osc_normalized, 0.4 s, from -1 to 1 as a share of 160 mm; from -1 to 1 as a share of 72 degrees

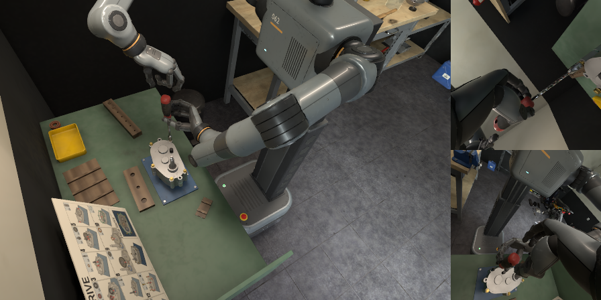R 473 -115 1230, 0 0 -100, -85 52 0, 52, tips 17 13 124, 27 81 125, 6 81 124, -13 40 66. L 469 -112 1087, 75 -66 -4, 66 75 5, 18, tips 17 -27 123, 25 -62 125, 6 -61 124, -14 -64 121. Base. Camera 682 495 1807, -36 -45 -82, -86 50 10

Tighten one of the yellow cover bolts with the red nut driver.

[-0.004, 0.001, -0.140, 0.000, 0.000, 0.000, 0.08, -0.001, 0.037, 0.000, 0.002, -0.021, 0.000, 0.000, -0.010, 0.000, 0.000, 0.000, -0.019, 0.000, -0.003, -0.008, 0.000, 0.000, 0.000, 0.93, 0.000, 0.000, 0.000, 0.000, 0.000, 0.000, 0.000, 0.000, 0.000, 0.000, 0.000, 0.000, 0.000, 0.000, 0.000]
